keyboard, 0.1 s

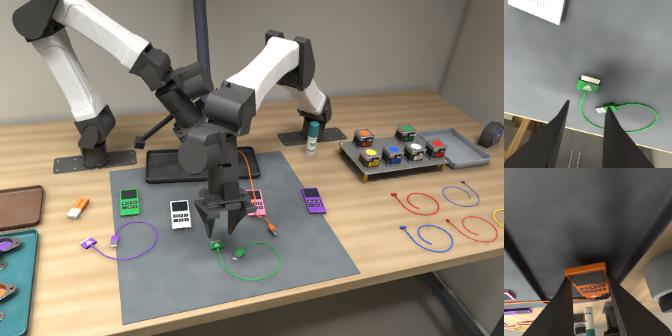R -102 606 916, 49 84 22, -42 2 91, 39. L -28 600 638, 10 91 -40, 93 6 35, 40. Camera 642, 4 57 82, 100 -6 0

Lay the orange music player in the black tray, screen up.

R> x10 L> a1 f1 s2 k1 e1 l1
